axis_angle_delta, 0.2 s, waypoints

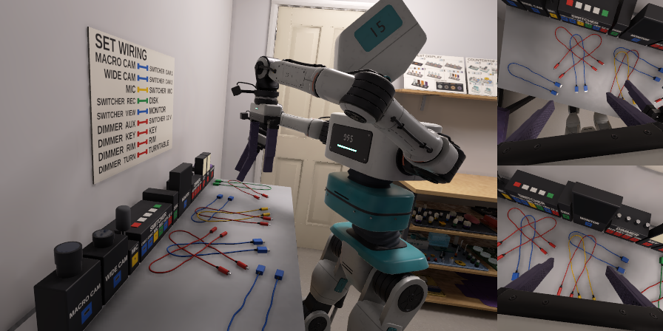R 426 -230 181, 37 -8 -93, -21 -98 0, 128. L 440 4 280, 0 0 -100, 0 -100 0, 128. Base. Camera 734 792 468, -31 -92 -23, -95 29 9

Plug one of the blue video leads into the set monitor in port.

right position: 0.4 -1.7 -0.5; rotation: 0.00 0.00 -1.00 7.6; gripper: 8.8
left position: 0.0 0.0 0.0
base: 0.0 0.0 0.0
